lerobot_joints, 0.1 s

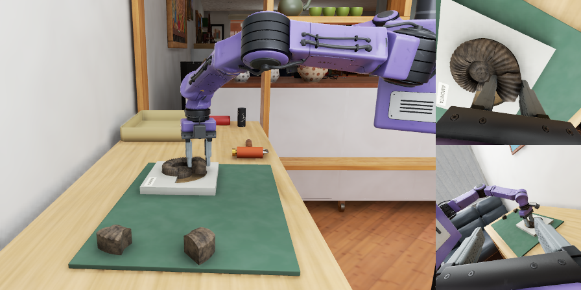R joints 139 59 26 104 47 -74 98, 487 -159 324, 1 100 -7, 98 -2 -18, 94. L joints 101 42 60 84 78 81 -36, 569 252 59, 0 0 -100, -77 -64 0, 42. Torso joints 699. Camera 25 1075 371, 49 -84 -26, -86 -50 0
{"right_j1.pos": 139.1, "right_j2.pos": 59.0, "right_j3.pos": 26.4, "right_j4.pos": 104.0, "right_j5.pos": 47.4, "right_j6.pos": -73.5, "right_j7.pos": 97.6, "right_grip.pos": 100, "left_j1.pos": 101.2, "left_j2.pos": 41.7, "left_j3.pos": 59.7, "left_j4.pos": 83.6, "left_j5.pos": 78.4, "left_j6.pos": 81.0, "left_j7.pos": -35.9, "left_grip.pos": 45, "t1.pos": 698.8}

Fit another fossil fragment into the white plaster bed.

{"right_j1.pos": 139.1, "right_j2.pos": 59.0, "right_j3.pos": 26.4, "right_j4.pos": 104.0, "right_j5.pos": 47.4, "right_j6.pos": -73.6, "right_j7.pos": 97.6, "right_grip.pos": 100, "left_j1.pos": 100.5, "left_j2.pos": 41.5, "left_j3.pos": 59.7, "left_j4.pos": 83.5, "left_j5.pos": 78.2, "left_j6.pos": 80.3, "left_j7.pos": -35.5, "left_grip.pos": 34, "t1.pos": 698.8}
